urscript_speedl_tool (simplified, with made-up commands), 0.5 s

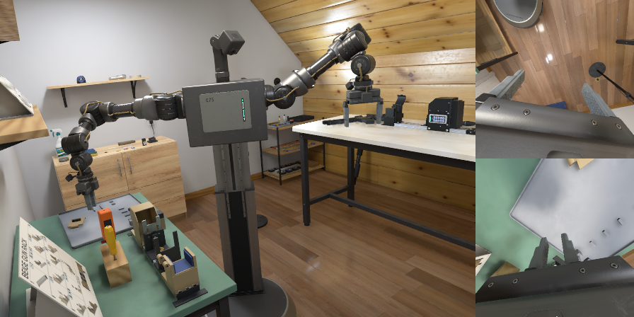R -703 536 1359, 0 100 0, 2 0 100, 26. L 450 245 1232, 0 100 0, 100 0 3, 110. Base. Camera 1527, -2 27 96, 100 9 0

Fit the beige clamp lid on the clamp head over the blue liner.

right: speedl(in_tool([0.174, 0.138, 0.079, 0.00, 0.00, -0.33]), a=5)
right: rq_move(194)
left: speedl(in_tool([0.000, 0.000, 0.000, 0.00, 0.00, 0.00]), a=5)
left: rq_move(0)
set_base([0.000, 0.000, 0.000])
